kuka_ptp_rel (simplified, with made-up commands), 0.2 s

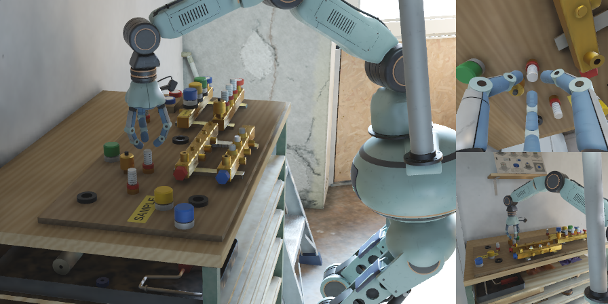R joints -30 41 62 -5 69 -89, 531 308 96, 0 -1 -100, -51 86 -1, 30, tips 0 -23 147, 20 11 147, -20 11 147. Torso joints 243. Base. Camera 3 1830 700, 20 -91 -37, -98 -21 0

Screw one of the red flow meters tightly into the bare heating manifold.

PTP_REL {A1 0.03, A2 0.01, A3 0.27, A4 0.31, A5 -0.54, A6 -3.57}
GRIP(30.4)
